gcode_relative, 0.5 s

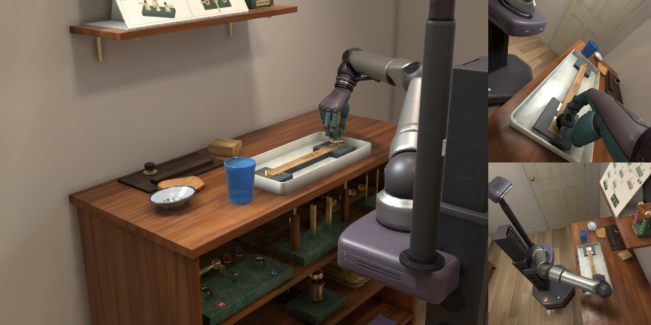R 489 -328 65, 0 0 -100, -4 100 0, 22, tips 15 28 124, 24 64 125, 6 66 125, -10 43 56, -22 41 51. Base. Camera -575 1205 642, 65 -68 -34, -73 -68 -3

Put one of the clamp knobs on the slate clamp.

G91 G1 X0.2 Y-0.2 Z-8.1 A0.0 B0.0 C0.0 S5.9
M100 (thumb) 1.5 8.6 -2.4
M100 (index) -0.2 -3.9 -1.4
M100 (middle) 0.0 -4.0 -1.7
M100 (ring) -0.9 -0.3 0.2
M100 (little) -0.7 0.2 0.3
